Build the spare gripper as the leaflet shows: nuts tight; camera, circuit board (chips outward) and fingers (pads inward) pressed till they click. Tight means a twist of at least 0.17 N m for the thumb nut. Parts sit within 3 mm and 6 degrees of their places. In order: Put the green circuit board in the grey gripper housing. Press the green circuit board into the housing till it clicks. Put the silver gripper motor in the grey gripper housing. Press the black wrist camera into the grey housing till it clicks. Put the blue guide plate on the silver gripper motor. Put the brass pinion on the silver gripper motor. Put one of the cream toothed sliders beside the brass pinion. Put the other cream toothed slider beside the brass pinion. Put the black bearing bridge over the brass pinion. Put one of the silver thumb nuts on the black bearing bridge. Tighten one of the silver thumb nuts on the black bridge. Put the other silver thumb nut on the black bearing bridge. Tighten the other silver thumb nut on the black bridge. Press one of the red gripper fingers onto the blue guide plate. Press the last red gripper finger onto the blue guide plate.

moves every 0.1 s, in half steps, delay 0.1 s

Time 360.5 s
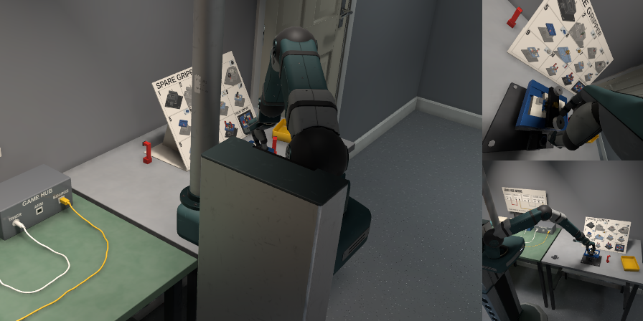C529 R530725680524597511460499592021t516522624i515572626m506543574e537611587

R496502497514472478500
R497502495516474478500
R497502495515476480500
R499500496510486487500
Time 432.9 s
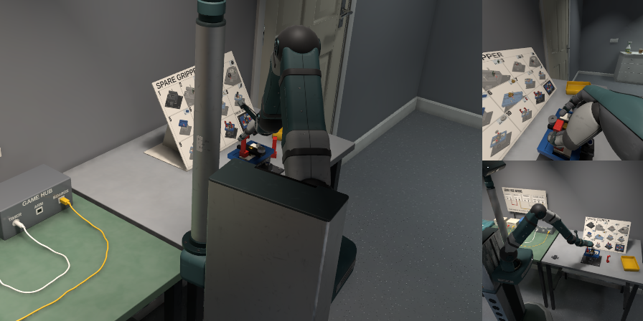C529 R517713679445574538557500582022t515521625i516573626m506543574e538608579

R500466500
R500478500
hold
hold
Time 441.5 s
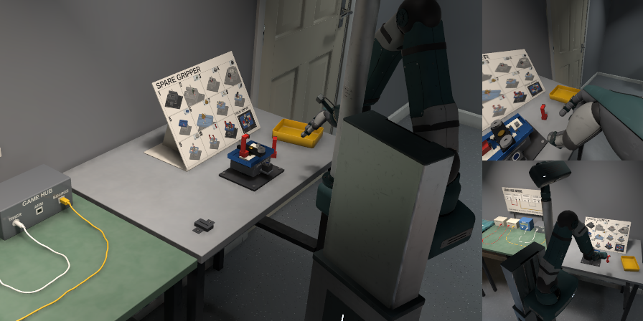C529 R563707681437576518530502595022t515521625i516573626m506543574e608593602

R463510596498490486500
R463524596498490486500
R466540590498490488500
R469552582498490488500
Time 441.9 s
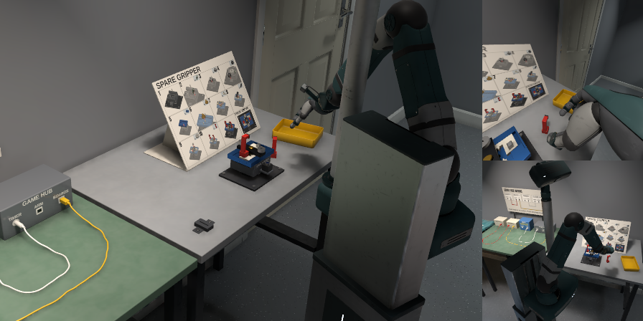C529 R556709697443581513524501597024t515520625i516574626m506543574e604599611

R473558573498492488500
R478556561500492490500
R486552540
R495546521500498498500
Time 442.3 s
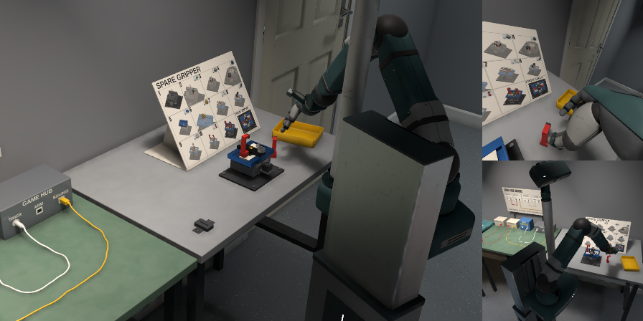C529 R549721714451587508517501598024t515520625i516574626m506543574e598611624

R499530508
hold
R502500498502500500500
hold
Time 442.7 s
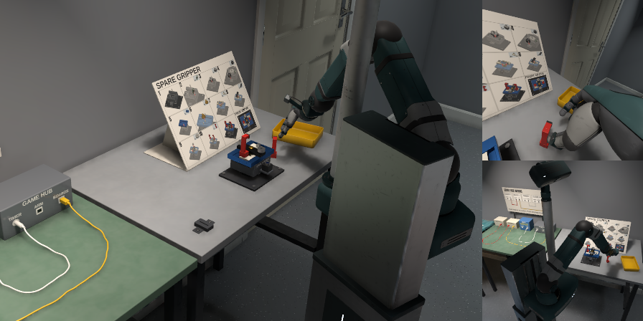C529 R549726715451587507517501599024t515520625i516574626m506543574e596616628

hold
hold
R488516502498496498500
R473532504499494496500
R471538504498494498500
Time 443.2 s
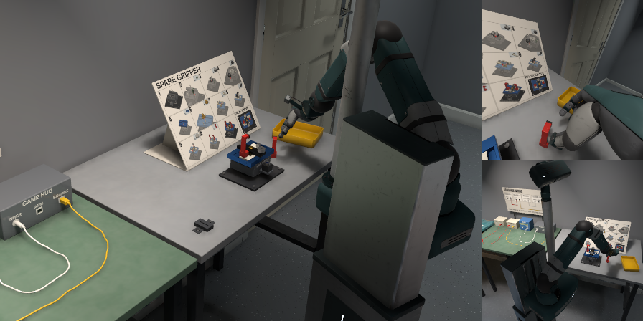C529 R548727715451587507516501599024t515520625i516574626m506543574e596617629

R479530503
R492516501
R498506500
hold
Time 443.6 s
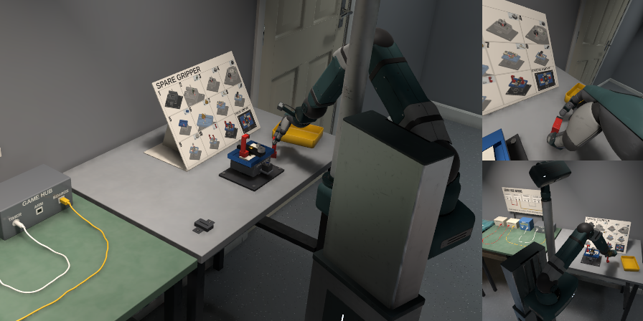C529 R544734716452588505514502599024t515520625i516574626m506543574e593622632

Rt500506500i500495500
hold
Rt500506500i500495500
Rt500505500i500494500
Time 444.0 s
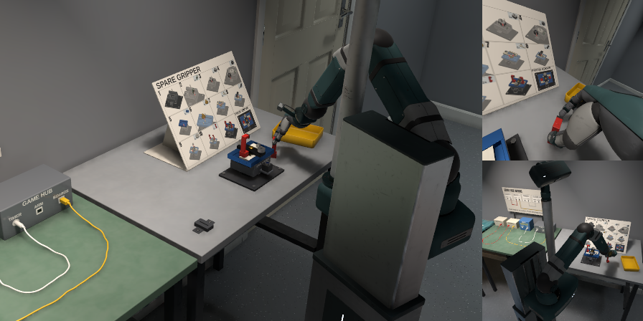C529 R544734716452588505514502599019t515523625i516571626m506543574e593623632

Rt500505500
Rt500505500i500494500
Rt500502500i500494500
Rt500503499i500496499
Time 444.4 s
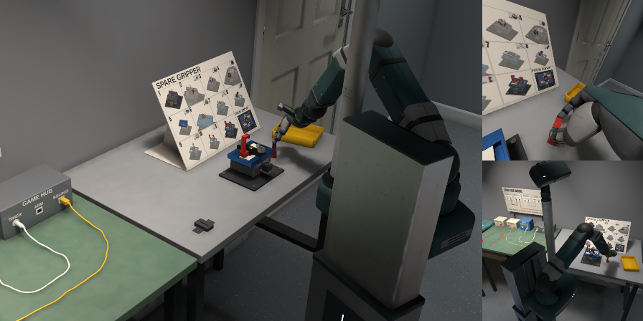C529 R544734716452588505514502599011t515528625i516566626m506543574e593622632

Rt500507497i500493497m500500497
Rt501508497
Rt501510498i501492498m500500497
Rm500500497
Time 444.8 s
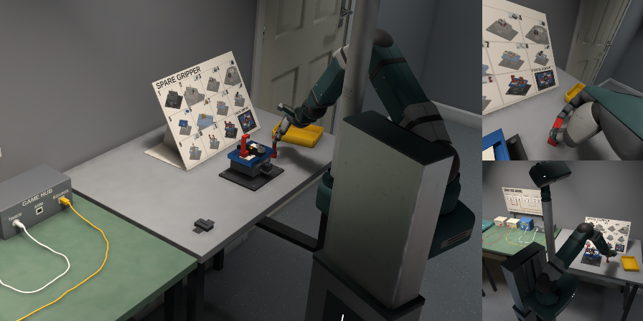C529 R544734716452588505514502599010t515528624i515564625m506544572e593622632

Rt500509499m500500497
Rt500508498i501491498m500500497
hold
Rm500500497
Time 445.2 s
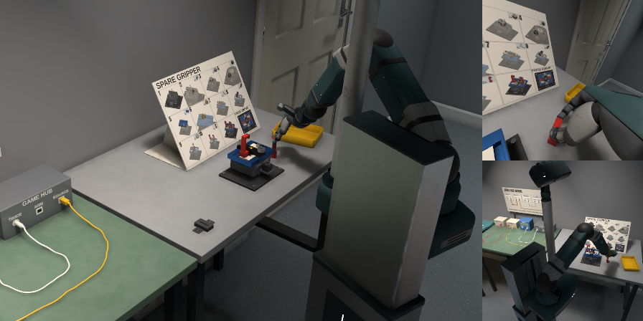C529 R544734716452588505514502599010t515529624i515564626m506544568e593623632

hold
R500500500500498498500
R498500500500490488500m500501497
R496500501499480480500
R496500501500474474500
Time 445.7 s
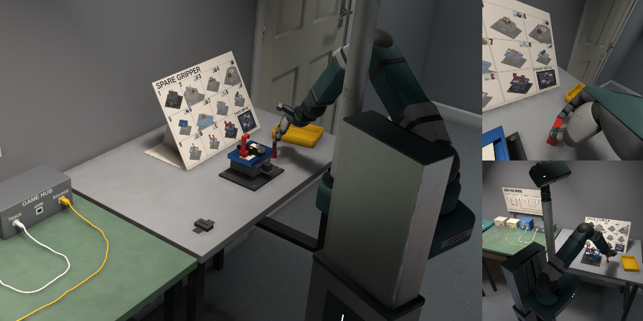C529 R544734716457590503509501600010t515529624i515564626m506544565e593623632

R496500501500472474500
R496502501500470474500
R494502501502470474500
R494502499504468476500
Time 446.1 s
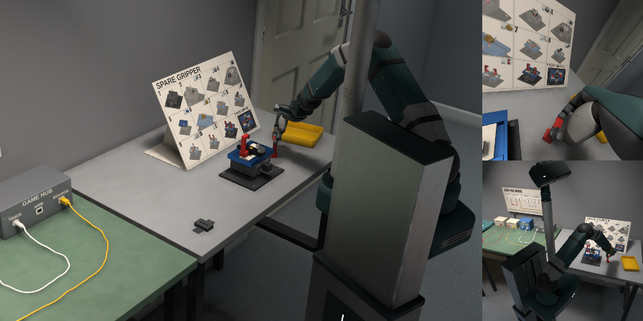C529 R543734716474597496488501599011t515529624i515564626m506545563e592623632

R496502499506468477500
R498502500507468479500
R496502499509468479500
R496502499509468479500
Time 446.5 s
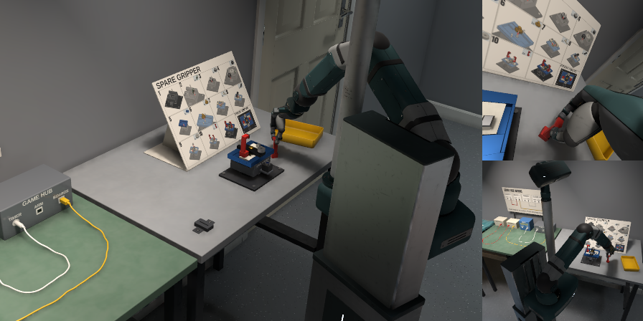C529 R543734716492600497466500594010t515529624i515564626m506545563e591624632

R496502497509468479500
R496502497511468479500
R496502497513468482500
R497502495515468482500
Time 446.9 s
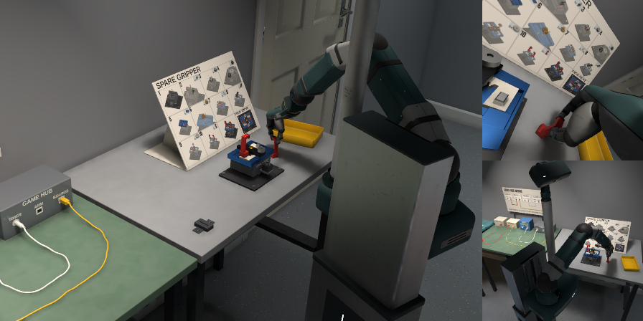C529 R543734716506600504445500584010t515529624i515564626m506545563e590625632

R497502495515468482500
R499504496517468482500
R499504496519470483500
R499504496521470485500
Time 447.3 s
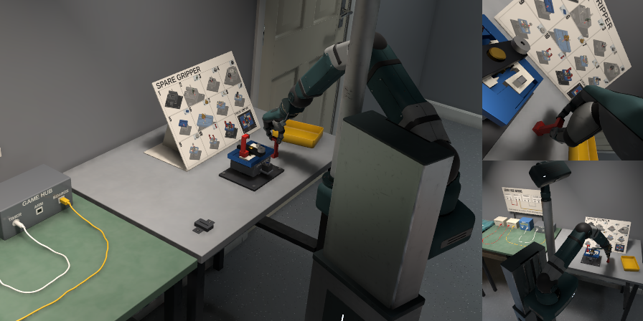C529 R543734716517597519427499569010t515529624i515564626m506545563e589624631

R499502496521472485500
R499502494523472485500
R501504494524472486500
R501504494526474486500
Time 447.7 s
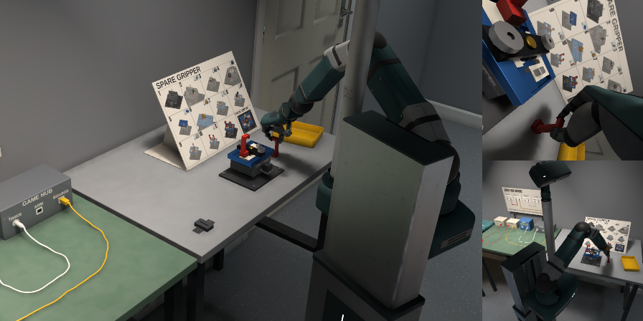C529 R542734716521590538415498552010t515529624i515564626m506545563e588623630

R501504494526476488500
R501506494528478488500
R501506496528480490500
R500504498519488493500
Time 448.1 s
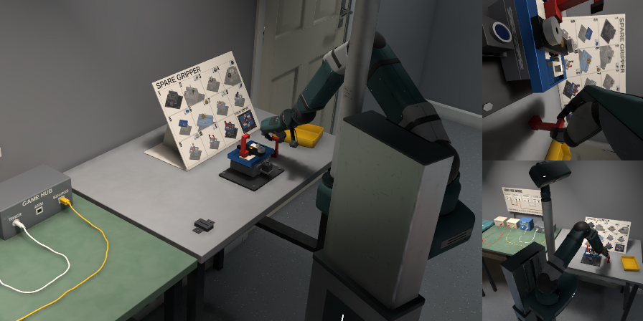C529 R542735715521579558407498536010t514529624i515564626m506545563e588623629

hold
hold
R503500505
R507500509t500506499i501493498
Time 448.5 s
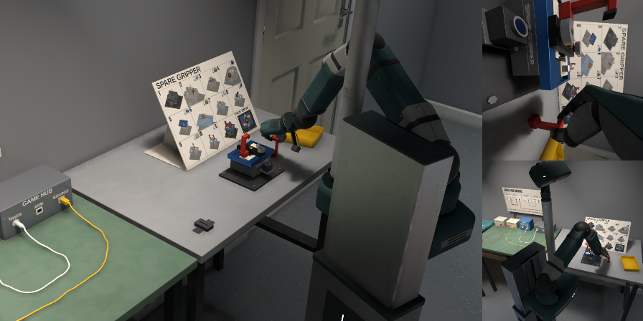C529 R542735715520575563406498533011t514529624i515564626m506545563e587623629

R505496507t500502500i500498500
R504490503t500499500i500501500
R500476500t500497500i500503500
R500468500t500495500i500505500
